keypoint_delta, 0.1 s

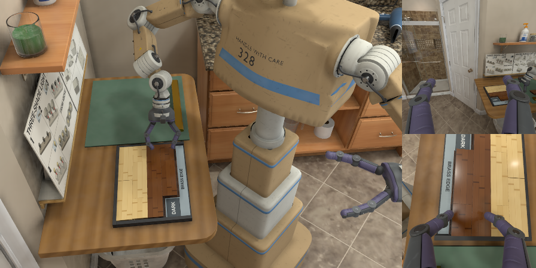R -124 1049 992, 1 91 -42, -99 -4 -11, 59, tips 0 -38 146, 0 37 146. L 295 652 516, -100 7 2, 2 -2 100, 126, tips 0 75 146, 0 -74 147. Base. Camera 1119, 1 71 71, 100 -1 0

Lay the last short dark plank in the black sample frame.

R479499552514495499514505499t500500500i500500500 L500500500499500500499500500 B500500500
